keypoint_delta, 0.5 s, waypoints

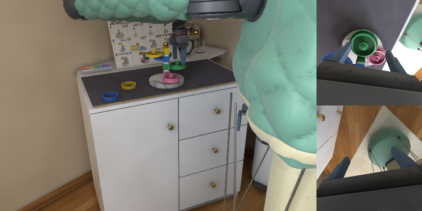R 406 673 1140, -8 98 -16, 90 0 -44, 110. L 91 402 1402, 0 100 0, 35 0 -94, 90. Camera 1329, -1 42 91, 100 3 0

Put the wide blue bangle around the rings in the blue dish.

R500500500 L496464398498500497503499508
